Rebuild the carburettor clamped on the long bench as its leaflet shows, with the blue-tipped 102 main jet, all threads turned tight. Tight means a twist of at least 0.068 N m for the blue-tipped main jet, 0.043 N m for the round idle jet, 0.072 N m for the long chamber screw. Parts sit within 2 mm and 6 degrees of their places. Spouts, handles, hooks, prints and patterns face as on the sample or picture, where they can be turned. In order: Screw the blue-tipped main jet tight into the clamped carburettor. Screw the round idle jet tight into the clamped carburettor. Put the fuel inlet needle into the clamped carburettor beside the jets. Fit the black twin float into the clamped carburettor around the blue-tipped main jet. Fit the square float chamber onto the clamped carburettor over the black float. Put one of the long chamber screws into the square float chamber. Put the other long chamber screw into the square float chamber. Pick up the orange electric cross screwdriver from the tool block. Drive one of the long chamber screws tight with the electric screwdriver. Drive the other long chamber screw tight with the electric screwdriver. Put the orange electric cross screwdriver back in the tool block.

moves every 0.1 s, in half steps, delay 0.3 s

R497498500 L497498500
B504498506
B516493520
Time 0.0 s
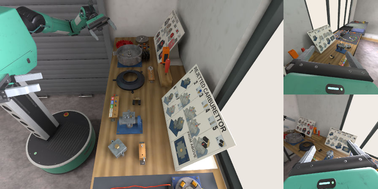C548 R422581338588518544547465419110e343650279 L452599454558523422419523446110e362636550

B531488538
B543484552
B548481559
B548481559
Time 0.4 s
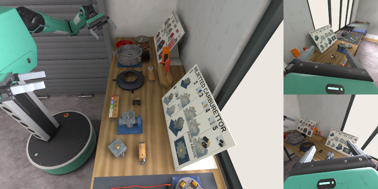C548 R424580339587518546549465420110e348650278 L452598456560523424420523444110e361636549

B541484552
B530489538
B514495519
hold
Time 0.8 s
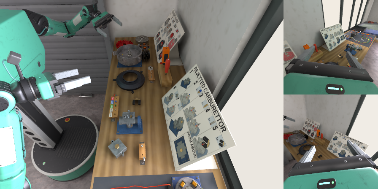C548 R453581345578519560562466429110e386650274 L462599465572524435430523432110e354636543

hold
hold
hold
hold
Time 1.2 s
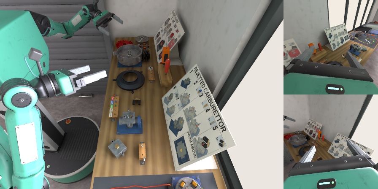C548 R463580351574518565567465434110e402650274 L463599471576523440435523427110e350636540

hold
hold
hold
hold
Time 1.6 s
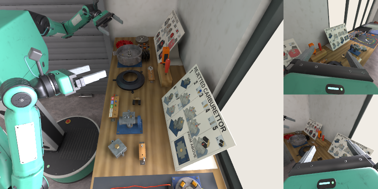C548 R463581351574519565567466434110e402650274 L463599471576523440435523427110e351636540

R497510505498494504497
R496524514493488508491
R496540524490482513500
R495550529487476516494
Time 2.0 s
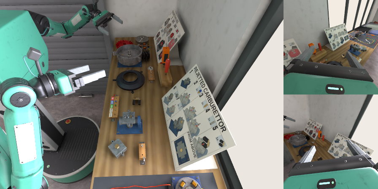C548 R463581351573519565567466434110e402650274 L463599471576523440435523427110e351636540

R494558533484472518500
R494560533481472518494
R494558533480472516500
R492558535481472515494
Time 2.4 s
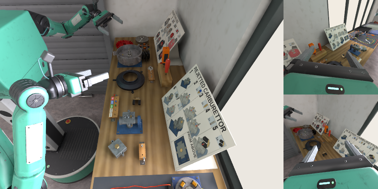C548 R462590356560531573579468448095e402650273 L463599471576523440435523427110e351636540

R492558535480472513500e521494514
R492558532477472513494e527494517
R494558531477472513500
R494558531478472510494
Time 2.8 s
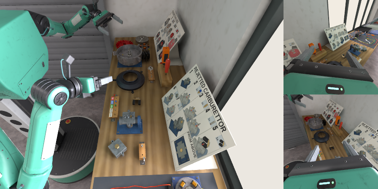C548 R461603364539548578592473471083e404647273 L463599471576523440435523427110e351636540

R493558529476472509500
R493558526475472507494
R494558528475472504500
R496556527475472504494
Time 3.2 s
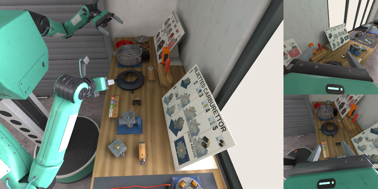C548 R460616371518564575597478495071e410646277 L463599471576523440435523427110e351636540

R496556527476472502500
R496556527474472500494
R496556527474472500500
R497556525475472497494
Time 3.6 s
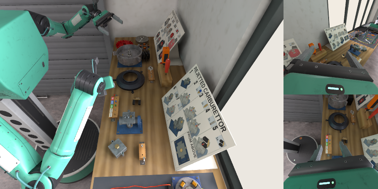C548 R459629378501577564596483520059e416643282 L463599471576523440435523427110e351636540

R497556525476472496500e531482529
R499556524475472494494e533472522
R500554523477472493500e533472528
R502554524477472490494e531472529
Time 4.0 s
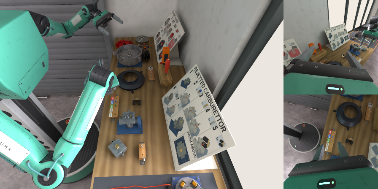C548 R459640383491587549591487540047e423640289 L463599471576523440435523427110e351636540

R500554526477472490500e529478533
R502554524477472488494
R502554524479474486500
R503552526479474486494
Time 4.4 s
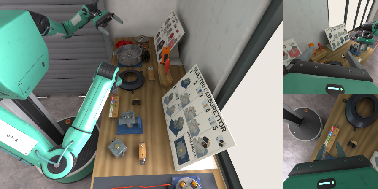C548 R459654390487595528578492563035e430635294 L463599471576523440435523427110e351636540

R504550525480472485500
R504550525482472484497
R502540519487478487500
R502526512491486492500
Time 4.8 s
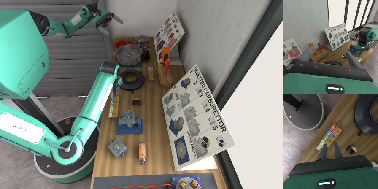C548 R460666396492599510563497578023e435632303 L463599471576523440435523427110e351636540

R501512504495494494500
R498502501
hold
hold
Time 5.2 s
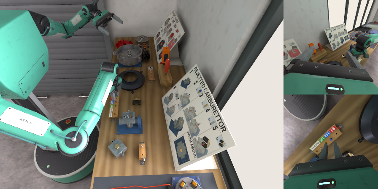C548 R461674399499600500551500586020e437631310 L463599471576523440435523427110e351636540

hold
hold
hold
R496498498
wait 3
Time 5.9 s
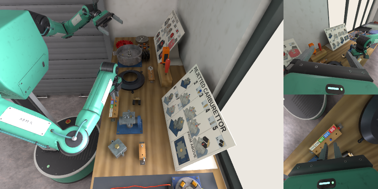C548 R461674400500600500551500586020e437631310 L463599471576523440435523427110e351636540

R499506498
R497514500
R496526501500498500500
R494532502
R496534501
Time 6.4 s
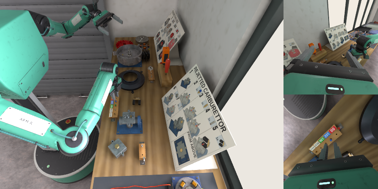C548 R461674400500600500551500586020e437631310 L463599471576523440435523427110e351636540

R498532501
R497526500
R497518500
R499508498e493512501
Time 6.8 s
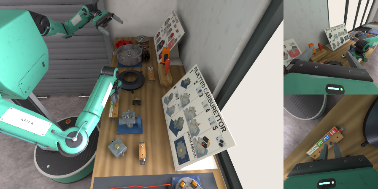C548 R460682400500600500550500587020e436634311 L463599471576523440435523427110e351636540

Re496508501
hold
R499498498502500499480
hold
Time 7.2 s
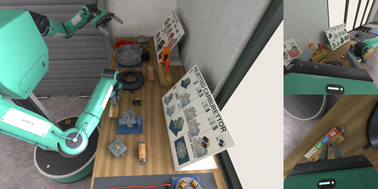C548 R460686400500600500550500587020e434636311 L463599471576523440435523427110e351636540

hold
hold
hold
hold
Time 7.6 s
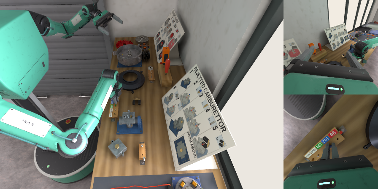C548 R460686400501600500550499587008e434636311 L463599471576523440435523427110e351636540

R496486498
R496474498500498500500
R497460497500494500500
R502446493500490500500
R509428480500484500500
R518418462500478500500
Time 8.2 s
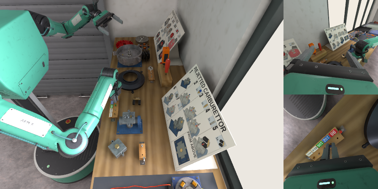C548 R460682400500600500549499587008e435635311 L463599471576523440435523427110e351636540

R526422440498474501500e520428451
R533432430498474501500e512428439
R535446428500476500500
R531462434500480500500
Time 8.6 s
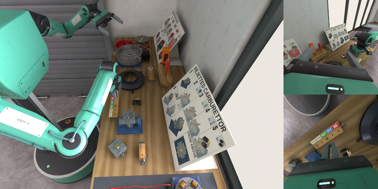C548 R463667395501600501537499593008e438627307 L463599471576523440435523427110e351636540

R528472442500482500500
R526478446500484500500
R531478437500482500500
R538476423500478500500
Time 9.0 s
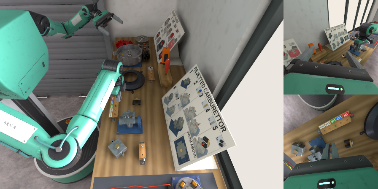C548 R471657380500600500520500598008e439615295 L463599471576523440435523427110e351636540

R539484420500478500500
R532494428499480498500
R521506452499486498500
R511512476500492500500
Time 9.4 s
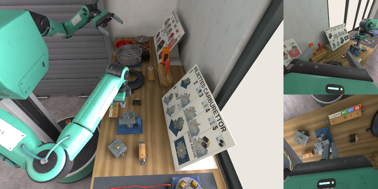C548 R477653368500600501508499600008e436611285 L463599471576523440435523427110e351636540

R502510490
hold
hold
hold
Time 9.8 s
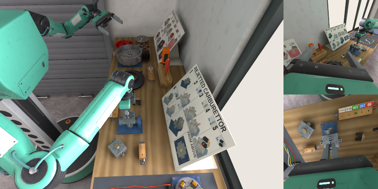C548 R483654358500600501496499600008e434609279 L463599471576523440435523427110e351636540

R500508500
R503516500
R503520500
R500518500
R499514498500498500500
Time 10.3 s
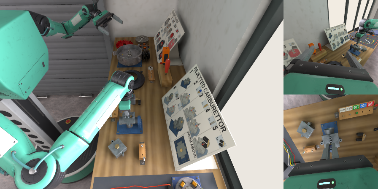C548 R483655358500600500496500600008e433609279 L463599471576523440435523427110e351636540

R497510497
R497506497500500500500
hold
hold
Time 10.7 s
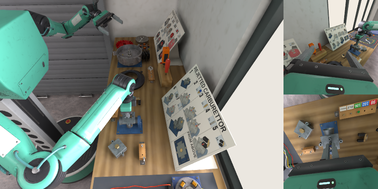C548 R484659358500600500496500600008e433611280 L463599471576523440435523427110e351636540

R499498498500548500504
R499498498500594500500
R497498500500616500500
R497498500500620500500e496528511
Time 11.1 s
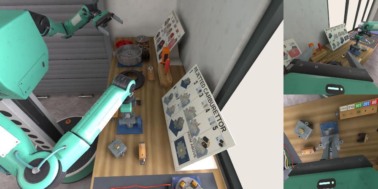C548 R484660358500600500496500600008e433611280 L463599471576523440435523427110e351636540

R498498501502620499500
R498498501502620499500
R498498501502620499500
R498498501502622499500
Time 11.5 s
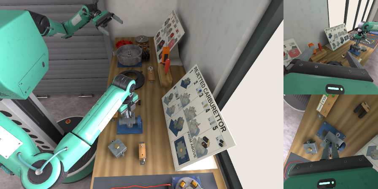C548 R483660357499600500575501566008e432615281 L463599471576523440435523427110e351636540

R500498500502622499500e500504503
R501498502502622499500
R501498502502622499500e503494500
R501498502502620499500e503496500
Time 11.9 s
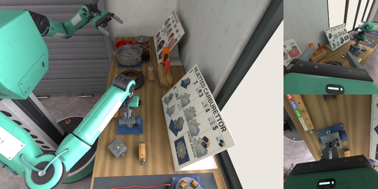C548 R483660357499600500600501494008e431620282 L463599471576523440435523427110e350636540

R501498502502620499500
R503498500502622499500e501500502
R503498500500622497500e502494499
R503498500500622497500
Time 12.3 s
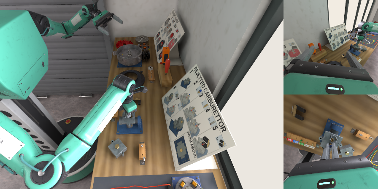C548 R483660358499600500548500412008e431620282 L463599471576523440435523427110e351636540

R502498499500620497500e503496500
R502498499502622499500
R502498499500622500500e501498502
R502498499500620500500e503492500
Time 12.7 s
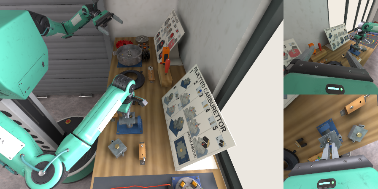C548 R483660358499600500461500408008e431621283 L463599471576523440435523427110e351636540

R502498499500614500500
R500498497499602498510
R500498497499564498506
hold
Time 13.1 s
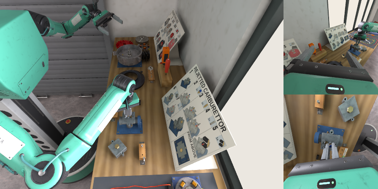C548 R483660358499600500407499462008e431620282 L463599471576523440435523427110e351636540

R499498498502504499500
R499498498502492499500
R497498500500454500500
R497498500500414500500
